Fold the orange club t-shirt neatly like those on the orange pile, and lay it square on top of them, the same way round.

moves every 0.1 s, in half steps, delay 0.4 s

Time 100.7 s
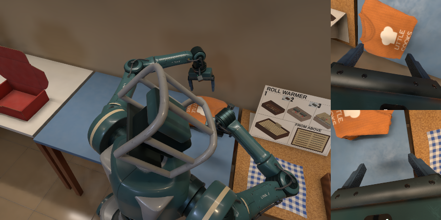C547 R575705405514592537595498468103e609679330 L559693465525597496408525530102e473650449

R529500463496500503500 L507498465
R519502476 L504500480
R507500490 L502500492
L500500500
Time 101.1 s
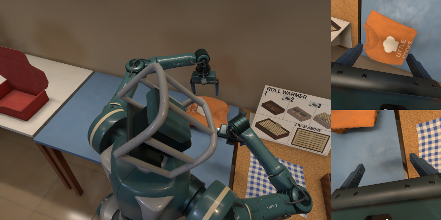C547 R584704393512593534595499468110e614679317 L562691455523597494408524531107e475649448

hold
hold
L504506502497494501500
L507512504496488500500
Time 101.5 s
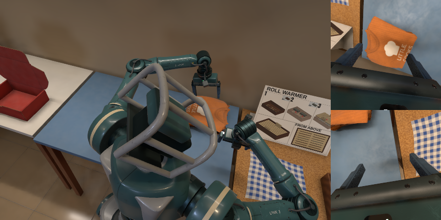C547 R587704389511594533595500468110e616679310 L562691452523597492408524531107e476648448

L511516506495484502500
L510516507495480502500
L512518507493478501500
L512522507491476500500
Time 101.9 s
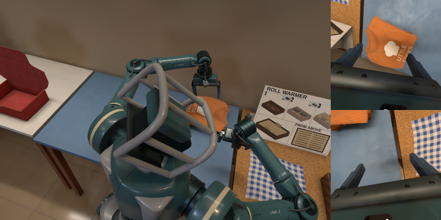C547 R587704389511594533595500468110e616679310 L563691452523597492407524528107e476649448

L514524508491474500500
L516522508491472500500
L516524508490472502500
L516526508490470502500
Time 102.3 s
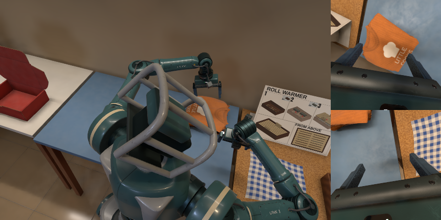C547 R587704389511594533595500468110e616679310 L565695453524597491404525513107e478650447

L518526509490470502500
L518526509490468502500
L519528510488468501500
L519528510488466501500
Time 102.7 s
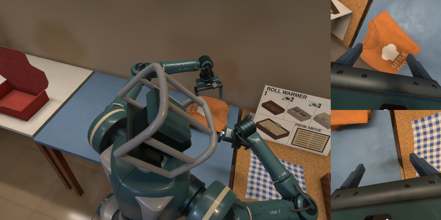C547 R587704389511594533595500468110e616679310 L568700455525596489403524492107e481653447

L518528509488466501500
L518528509491466500500
L519528510490468502500
L519530510488468501500
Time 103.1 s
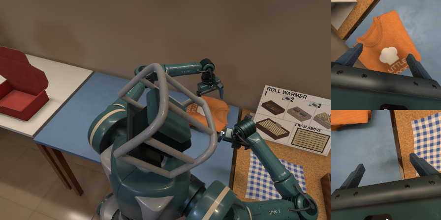C547 R587704389511594533595500468110e616679310 L572706457527596487408521467107e484656446

L519528510488468501500
L517526511490466502500
L518526509490468502500
L518526509491470500500
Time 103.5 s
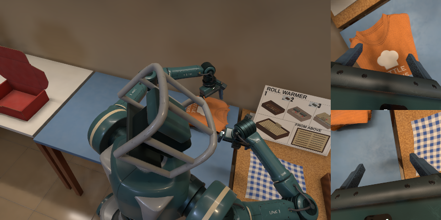C547 R587704389511594533595500468110e616679310 L576712459529595487419517444107e488659445

L518526509491470500500
L516526508491472500500
L514522508490474502500
L514520508491474500500
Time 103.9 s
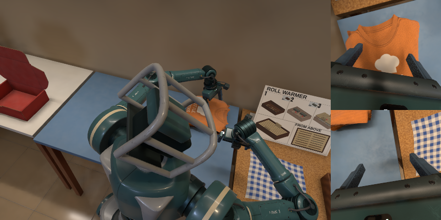C547 R587704389511594533595500468110e616679310 L580718461531594487434511425107e492662443

L513520509493476501500
L511520508493480501500
L511516506495482502500
L509514505496484500500
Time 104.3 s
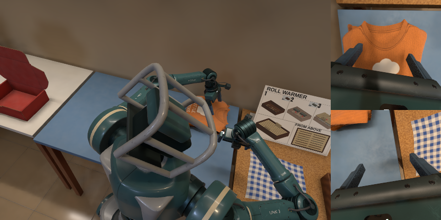C547 R587704389511594533595500468110e616679310 L583723463533593487451505413107e496666440

L505508503497490501500
hold
L502500501500498500500
hold
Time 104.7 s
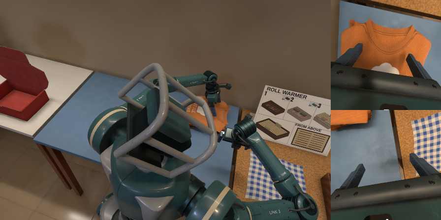C547 R587704389511594533595500468110e616679310 L586726465535593488464501407107e499668438

hold
L500506500
L500514500
L500520500
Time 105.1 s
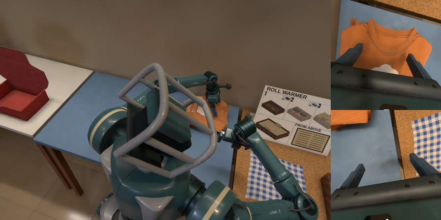C547 R587704389511594533595500468110e616679310 L586727465535593488468500405107e501668437

L500524500
L500526500
L499528502
L500526500
